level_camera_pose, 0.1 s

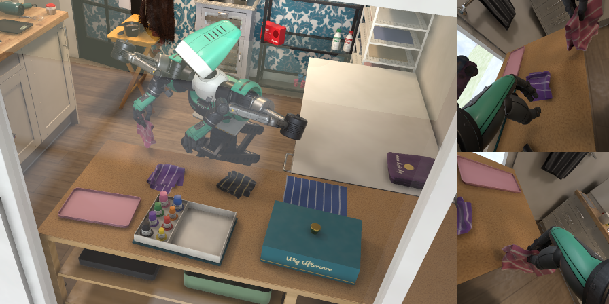R -296 1067 1637, 3 100 0, -85 2 -53, 0, tips 13 40 125, 25 49 125, 4 51 126, -10 43 56, -22 41 51. L -68 1073 1479, 0 100 1, 93 0 37, 19, tips 15 -30 124, 23 -63 125, 6 -64 125, -10 -40 66, -21 -39 59. Base. Camera 1993, 4 59 81, 100 -7 0
R426767659503600500415502447000t500500500i500500500m500500500r500500500l500500500 L483768620500600501593500537019t500500500i500500500m500500500r500500500l500500500 B500500500

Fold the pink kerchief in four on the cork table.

R435767663502600500422502438000t504524491i496489495m501490495 Li500499500l501500500
